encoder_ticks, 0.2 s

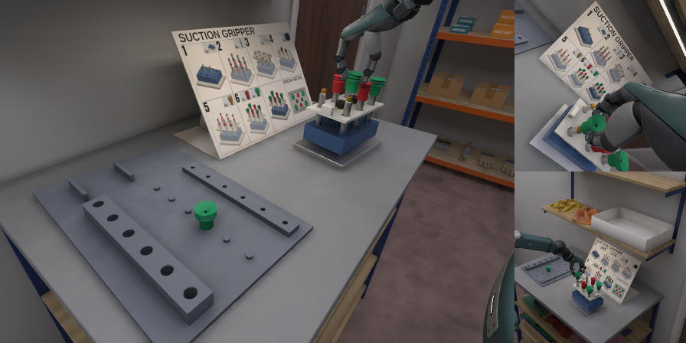R joints 13 -4 114 32 -13, 523 -100 208, -1 -14 -99, 100 -5 0, 26, tips 15 25 124, 24 65 125, 6 67 125. Torso joints 480. Base. Camera 224 507 365, 57 -62 -54, -71 -70 5
2197,2003,3349,2411,1899,26,15,25,124,24,65,125,6,67,125,480,0,0,2048

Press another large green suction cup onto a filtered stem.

2198,2004,3346,2414,1899,11,18,49,116,22,52,121,5,55,120,480,0,0,2048
